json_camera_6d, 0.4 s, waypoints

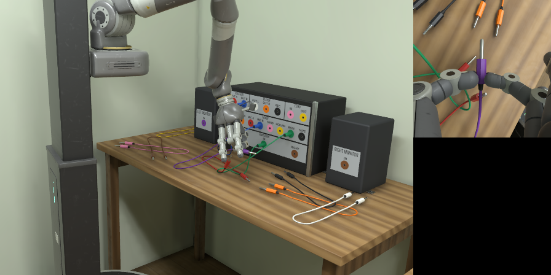R 127 47 1645, 31 95 0, -41 13 -90, 7, tips 0 -17 158, 30 98 175, 0 13 160, -30 104 172. Camera 599, 3 -96 -27
{"arm": {"position": [0.127, 0.047, 1.645], "rotation": [0.856, -0.283, -0.433, -0.412, 0.133, -0.901], "gripper": 0.007, "thumb": [0.000, -0.017, 0.158], "index": [0.030, 0.098, 0.175], "middle": [0.000, 0.013, 0.160], "ring": [-0.030, 0.104, 0.172]}}

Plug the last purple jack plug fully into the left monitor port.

{"arm": {"position": [0.078, -0.027, 1.695], "rotation": [0.904, -0.215, -0.370, -0.345, 0.148, -0.927], "gripper": 0.000, "thumb": [0.000, 0.002, 0.144], "index": [0.030, 0.095, 0.176], "middle": [0.000, -0.016, 0.139], "ring": [-0.030, 0.101, 0.175]}}
